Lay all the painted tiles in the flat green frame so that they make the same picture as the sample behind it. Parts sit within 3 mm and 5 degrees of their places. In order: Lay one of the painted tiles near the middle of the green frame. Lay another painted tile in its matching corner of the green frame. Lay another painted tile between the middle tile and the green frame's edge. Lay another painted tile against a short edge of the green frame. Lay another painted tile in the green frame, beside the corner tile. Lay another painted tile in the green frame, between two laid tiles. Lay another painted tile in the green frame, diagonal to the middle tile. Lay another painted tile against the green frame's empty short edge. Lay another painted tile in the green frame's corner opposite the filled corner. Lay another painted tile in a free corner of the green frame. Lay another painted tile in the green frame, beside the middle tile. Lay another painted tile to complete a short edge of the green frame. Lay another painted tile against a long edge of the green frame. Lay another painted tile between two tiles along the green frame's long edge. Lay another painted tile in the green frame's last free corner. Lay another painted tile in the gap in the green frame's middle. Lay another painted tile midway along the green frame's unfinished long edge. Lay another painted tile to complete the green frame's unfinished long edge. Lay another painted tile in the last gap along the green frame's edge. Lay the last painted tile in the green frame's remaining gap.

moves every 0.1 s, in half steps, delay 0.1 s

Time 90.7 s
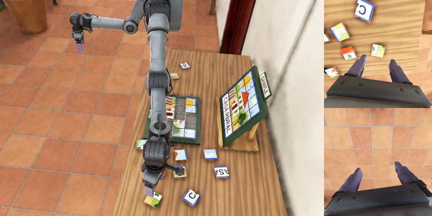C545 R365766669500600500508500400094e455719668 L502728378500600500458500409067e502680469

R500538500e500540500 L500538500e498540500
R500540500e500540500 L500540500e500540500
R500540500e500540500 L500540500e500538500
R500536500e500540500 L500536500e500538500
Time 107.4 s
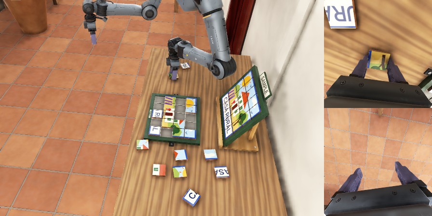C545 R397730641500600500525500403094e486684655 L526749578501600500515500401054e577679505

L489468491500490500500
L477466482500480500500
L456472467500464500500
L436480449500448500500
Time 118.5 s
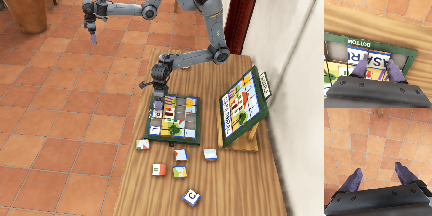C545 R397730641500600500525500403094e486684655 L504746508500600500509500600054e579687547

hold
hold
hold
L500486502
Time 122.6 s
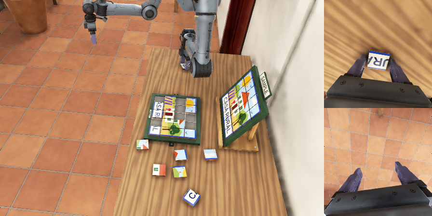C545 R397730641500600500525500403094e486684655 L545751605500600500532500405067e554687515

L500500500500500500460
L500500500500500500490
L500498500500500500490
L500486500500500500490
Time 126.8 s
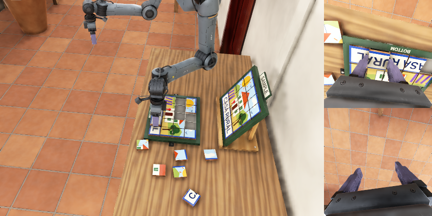C545 R397730641500600500525500403094e486684655 L502745479500600500509500600054e562691539

L500508498
L500504500500500500513
L500502500
hold
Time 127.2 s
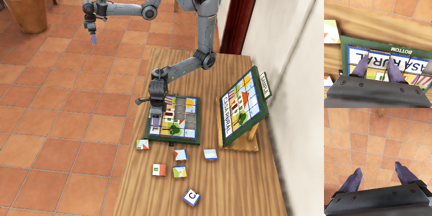C545 R397730641500600500525500403094e486684655 L502746479500600500509500600054e561691540

hold
L500498500
L500486500
L500474498
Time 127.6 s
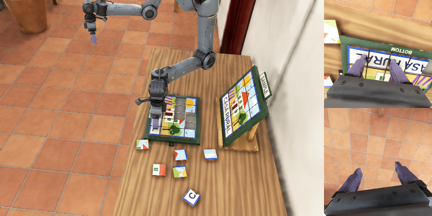C545 R397730641500600500525500403094e486684655 L502746479500600500509500600067e561691540

L505476486498496500500
L510484475500492500500
L518482451500486500500
L525478430500478500500
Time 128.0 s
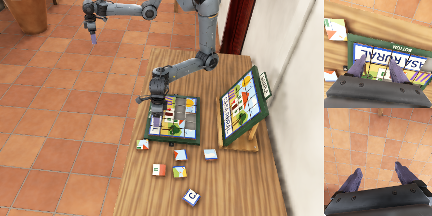C545 R397730642500600500525500403094e486684655 L504741475500600500505500600067e563690535

L533484410500474500500
L535492402500472500500
L537494400500470500500
L537492400500470500500
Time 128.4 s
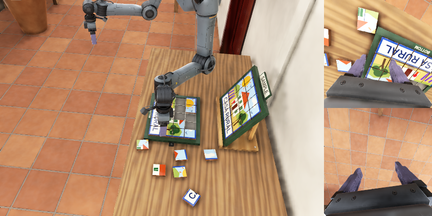C545 R397730641500600500525500403094e486684655 L511738455500600500484500599067e555690525

L538486398498470500500
L538482398498470500500
L537476400500470498500
L537470400500470498500
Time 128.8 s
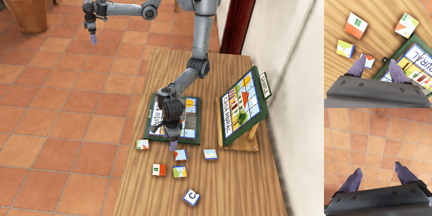C545 R397730642500600500525500403094e486684655 L519735433499600501461499592067e548685509

L538464398498470500500
L537458400498470500500
L537446400498470500500
L538436398498470500500
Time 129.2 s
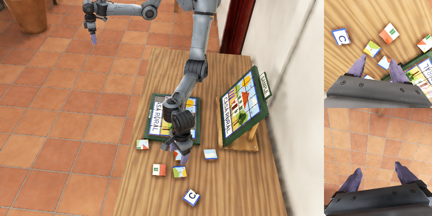C545 R397730642500600500525500403094e486684655 L527728413500600501443499582067e544677495

L538424398500470500500
L535418402500470500500
L530434416498474498500
L525460436498480498500
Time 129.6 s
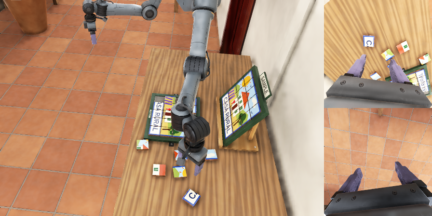C545 R397730641500600500525500403094e486684655 L536710388500600501424499565067e540653471

L515480461498488500500
L508490478498494500500
hold
hold
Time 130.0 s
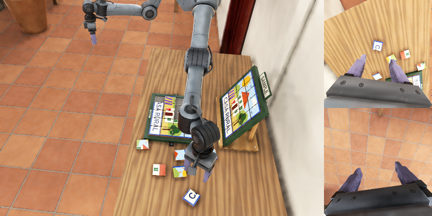C545 R397730641500600500525500403094e486684655 L539705380500600500418500558067e540645467

hold
hold
hold
L500502500
R500508500e500506500 L500508500e504510502
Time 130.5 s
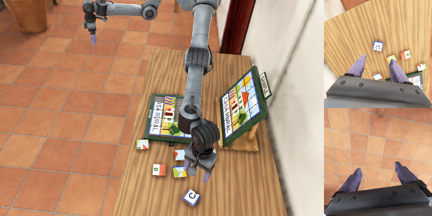C545 R397730641500600500525500403094e486684655 L539706380500600500419500558067e539645467

R500520500e500518500 L500518500e504522502
R502532500e500532500 L502532500e502532500
R500542500e500540500 L500542500e500538500
R500550500e500542500 L500550500e498540500
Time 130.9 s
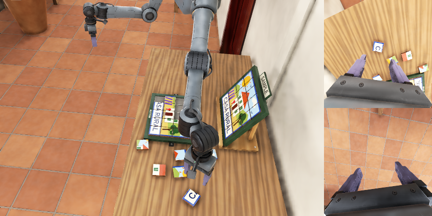C545 R397736641500600500525500403094e486688655 L539711380500600500419500558067e540649467

R500548500e500542500 L500550500e500540500
R500542500e500540500 L500544500e500540500
R500540500e500540500 L500538500e500540500
R500540500e500540500 L500538500e500540500
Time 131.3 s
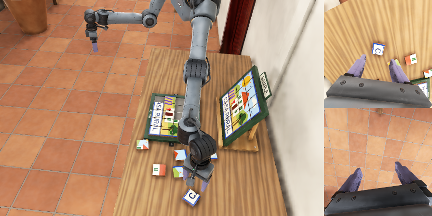C545 R397746641500600500525500403094e486697655 L539722380500600500419500558067e540658467

R500540500e500540500 L500538500e500540500
R500538500e500540500 L500538500e502540500
R500536500e500540500 L500538500e502540500
R500536500e500540500 L500538500e500538500
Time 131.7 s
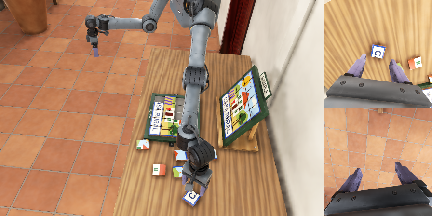C545 R397756641500600500525500403094e486708655 L539732380500600500419500558067e540670467

R500540500e500540500 L500540500e500538500
R500540500e500540500 L500540500e502538500
R500536500e500540500 L500534500e502540500
R500524500e498538500 L500524500e502540500
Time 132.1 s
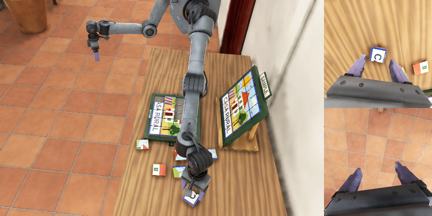C545 R397764641500600500525500403094e486715655 L539739380500600500419500558067e540676467

R500510500e498522500 L500512500e502522500
Le502504498
hold
hold
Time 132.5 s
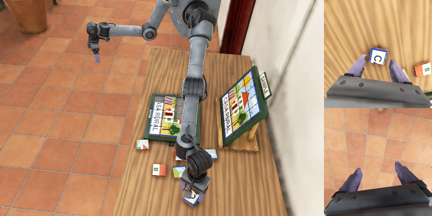C545 R397766641500600500525500403094e486720655 L539741380500600500419500558067e540681467

hold
L500520502
L502536504
L502538504
L502532502
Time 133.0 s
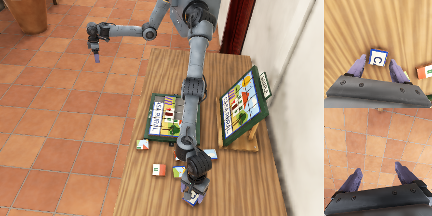C545 R397766641500600500525500403094e486720655 L539745380500600500419500558067e539682467

L500522500
L498512500
hold
hold
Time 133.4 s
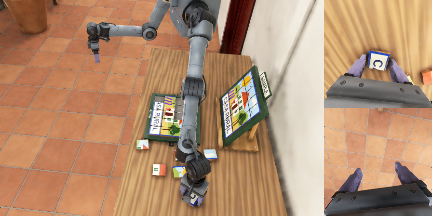C545 R397766641500600500525500403094e486720655 L539751381500600500419500558067e539681467

L502500500500500500460
L502500500500500500460
L500500500500500500460
hold
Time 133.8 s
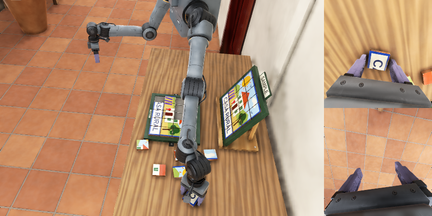C545 R397766641500600500525500403094e486720655 L539751381500600500419500558066e539682467

hold
L500500500500500500460
L500498500500500500490
L500484500500500500490
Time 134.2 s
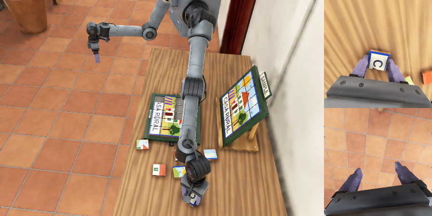C545 R397766641500600500525500403094e486720655 L539751381500600500419500558054e539682467

L500470498500500500490
L500462498
L500460500
L500472500
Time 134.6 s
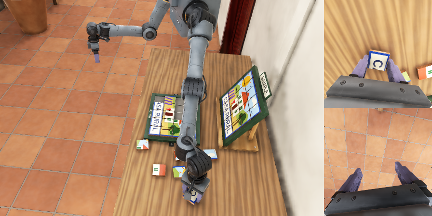C545 R397766641500600500525500403094e486720655 L539743381500600499419500558054e540682467

L500484500
L500492500
hold
hold
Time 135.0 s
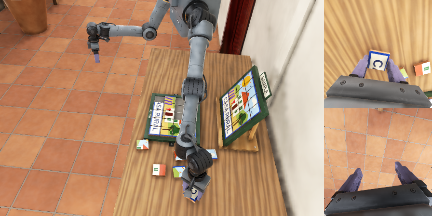C545 R397766641500600500525500403094e486720655 L539741381500600500419500558054e540682467

R500498500 L500496500
R500488500e500488500 L500486500e504494502
R500474500e500472500 L500474500e504478502
R498462500e500460500 L500464500e500462500
R498454498e498458500 L500454500e500458500
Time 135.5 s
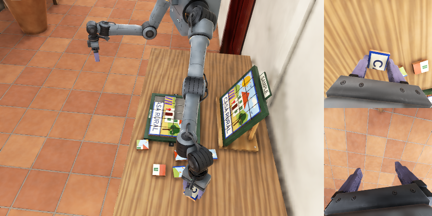C545 R397762642500600500525500403094e486714655 L539736381500600500419500558054e540677467

R500448500e498458500 L500446500e502458500
R500454500e500460500 L500452500e502458500
R500462500e500460500 L500460500e500460500
R500462500e500460500 L500462500e500460500
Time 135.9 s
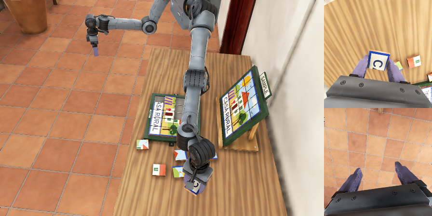C545 R397751641500600500525500403094e486705655 L539725381500600500419500558054e541668467

R500460500e500460500 L500460500e500460500
R500460500e500460500 L500462500e500460500
R500460500e500460500 L500460500e500460500
R500462500e500460500 L500460500e500460500
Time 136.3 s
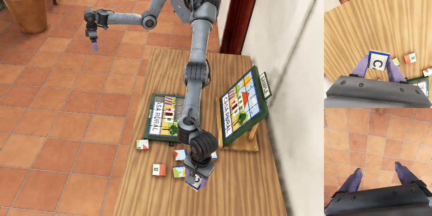C545 R397742642500600500525500403094e486696655 L539717381500600500419500558054e541659467

R500462500e500460500 L500460500e500460500
R500460500e500460500 L500460500e500460500
R500462500e500460500 L500462500e500460500
R500470500e502460500 L500470500e498460500
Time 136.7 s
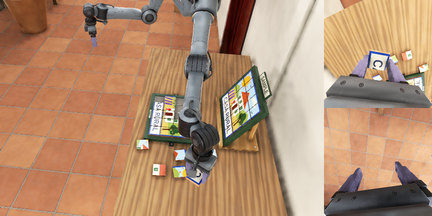C545 R397734642500600500525500403094e486689655 L539709381500600500419500558054e541652467

R500484500e502472500 L500484500e498472500
hold
hold
hold
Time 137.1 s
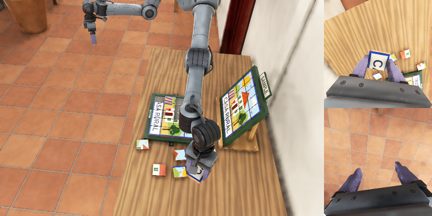C545 R397730642500600500525500403094e486683655 L539705381500600500419500558054e540646467

hold
hold
L497502514500508500500
L492508529500516500500
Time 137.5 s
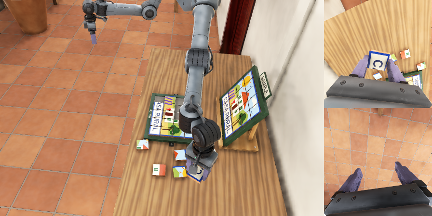C545 R397730641500600500525500403094e486684655 L539705382500600500420500560054e541648468

L486524555500528500500
L482534577502540500500
L479542595502548500500
L474542604502554500500
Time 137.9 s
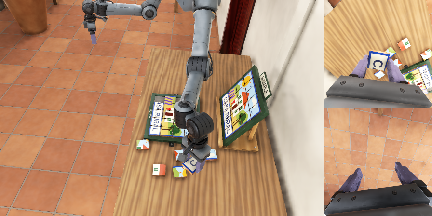C545 R397730642500600500525500403094e486684655 L535711398500600499440501580054e546666482

L474540608502558500500
L474538608502558500500
L472536608502556500500e529556594
L472534608502556500500
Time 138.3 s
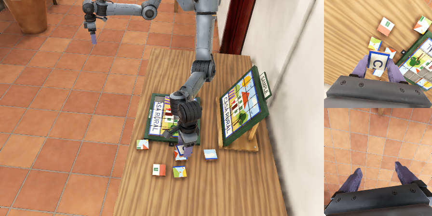C545 R397730642500600500525500403094e486684655 L529720422500600500480500598054e555682502

L470534608502556500500
L470534606500556500500
L468532606500558500500
L466530606502556500500
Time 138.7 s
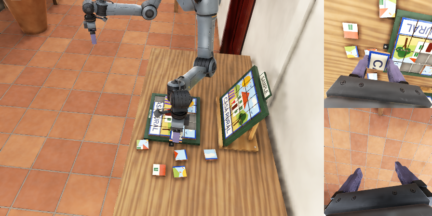C545 R397730642500600500525500403094e486684655 L523727446500600499525501597054e560689523

L464528606502556500500
L464526604500556500500
L462526604500556500500
L460526601502556500500
